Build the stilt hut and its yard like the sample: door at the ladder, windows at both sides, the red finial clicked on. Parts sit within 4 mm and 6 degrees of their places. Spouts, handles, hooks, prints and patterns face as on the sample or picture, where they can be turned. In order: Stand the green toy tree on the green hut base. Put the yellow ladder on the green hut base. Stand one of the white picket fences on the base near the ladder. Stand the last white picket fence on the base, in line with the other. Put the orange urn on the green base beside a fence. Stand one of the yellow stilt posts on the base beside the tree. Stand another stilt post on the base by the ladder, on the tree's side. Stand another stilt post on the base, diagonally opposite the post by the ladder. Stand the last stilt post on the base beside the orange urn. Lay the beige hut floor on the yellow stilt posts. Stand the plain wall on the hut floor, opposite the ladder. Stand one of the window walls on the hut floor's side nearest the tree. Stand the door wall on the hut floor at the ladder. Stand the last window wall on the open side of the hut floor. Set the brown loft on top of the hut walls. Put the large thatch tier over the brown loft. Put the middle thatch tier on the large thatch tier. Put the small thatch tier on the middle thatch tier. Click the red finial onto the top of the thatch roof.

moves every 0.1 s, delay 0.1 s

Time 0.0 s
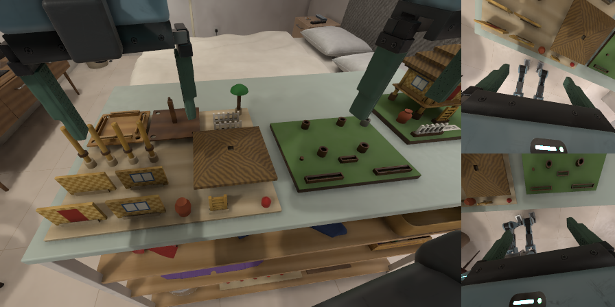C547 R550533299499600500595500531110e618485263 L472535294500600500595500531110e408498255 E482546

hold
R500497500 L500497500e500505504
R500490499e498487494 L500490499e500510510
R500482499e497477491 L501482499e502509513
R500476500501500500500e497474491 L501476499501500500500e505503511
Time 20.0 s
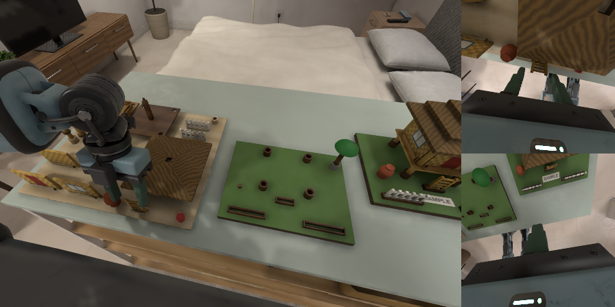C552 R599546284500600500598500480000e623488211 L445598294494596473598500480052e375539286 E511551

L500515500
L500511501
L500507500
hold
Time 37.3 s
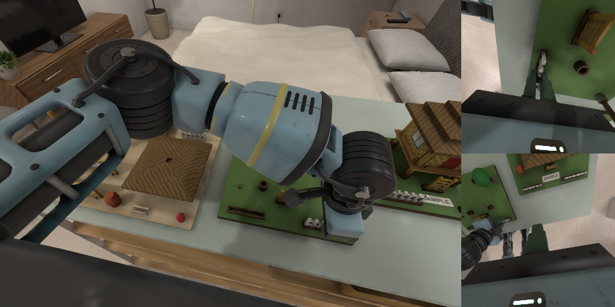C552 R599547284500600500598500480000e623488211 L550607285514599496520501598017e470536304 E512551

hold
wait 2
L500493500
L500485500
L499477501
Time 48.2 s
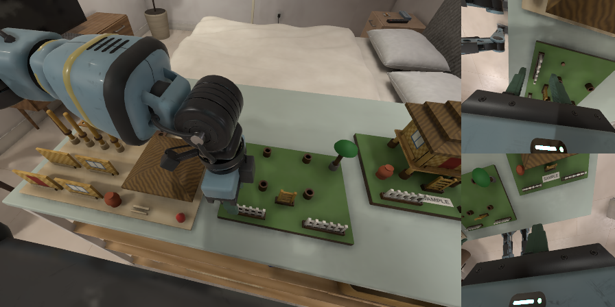C552 R599547284500600500598500480000e623488211 L499592294517599496519500598048e415529308 E512551

L451496505500501498500
L451498504500500497500
L451500505499500498500e446504466
L451501506499500498500
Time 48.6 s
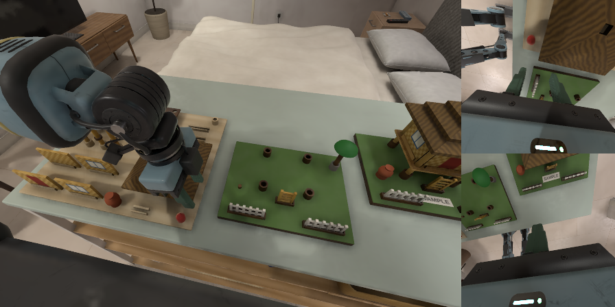C552 R599547284500600500598500480000e623488211 L475591296521598496519500598048e384532294 E511551

L453500506499500498500
L452500506499500498500
L451500506499500498500
L451501505500500498500
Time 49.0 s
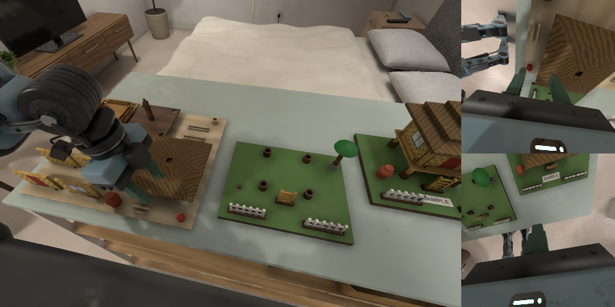C552 R599547284500600500598500480000e623488211 L456591299525597494520501598048e369535279 E512551

L452503504500500498500
L456507504500500498500
L463512504
L477517502499501500500
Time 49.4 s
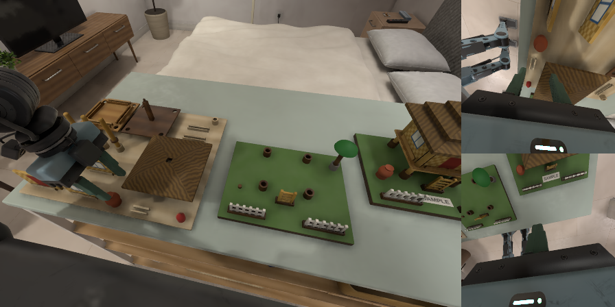C552 R599547284500600500598500480000e624488211 L436592301529596494520500598048e358539259 E512551

L492519501
L500515501500500500500
L501508501
L500503500
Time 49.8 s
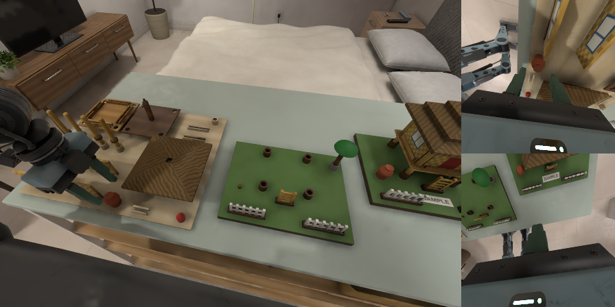C552 R599547284500600500598500480000e623488211 L430599301529595493520501598048e356540255 E512551

hold
hold
hold
hold
L501506499
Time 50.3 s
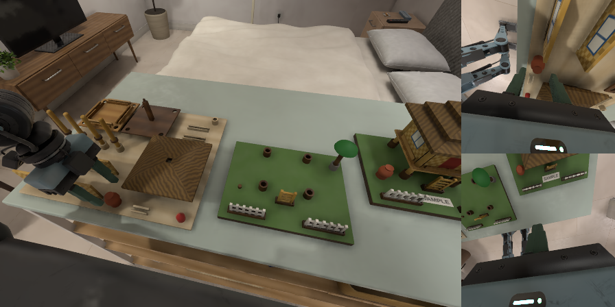C552 R599547284500600500598500480000e623488211 L430600301529595494520500598048e356540255 E511551

L501512498
L500517498
L500519498
L500516500
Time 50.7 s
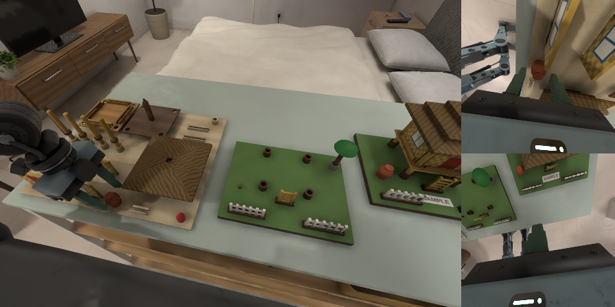C552 R599547284500600500598500480000e623488211 L430607300529596494520500598048e356541255 E511551

L500512500
L500507500
hold
hold
